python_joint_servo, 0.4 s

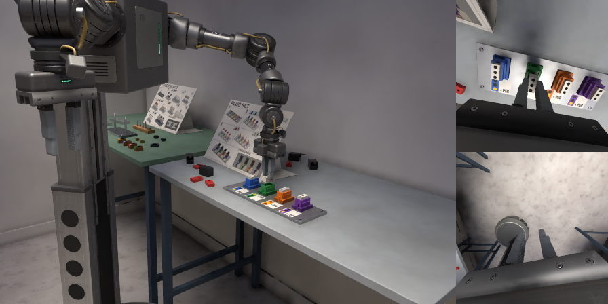R joints 40 120 -53 127 -69 13 -47, 202 -596 341, 0 1 -100, -44 -90 0, 28. L joints 83 12 -122 87 -56 -6 34, 501 129 78, 0 0 -100, 75 -66 0, 15. Torso joints 915. Base. Camera 570 -1163 503, -16 95 -26, 99 17 2
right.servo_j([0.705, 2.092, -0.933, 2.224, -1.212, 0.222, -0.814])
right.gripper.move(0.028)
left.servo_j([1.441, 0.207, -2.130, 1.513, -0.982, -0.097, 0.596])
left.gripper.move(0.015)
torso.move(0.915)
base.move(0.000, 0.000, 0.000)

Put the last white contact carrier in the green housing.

right.servo_j([0.705, 2.092, -0.933, 2.223, -1.212, 0.222, -0.815])
left.servo_j([1.423, 0.204, -2.134, 1.502, -0.967, -0.111, 0.583])
left.gripper.move(0.000)
base.move(0.000, 0.000, -0.001)
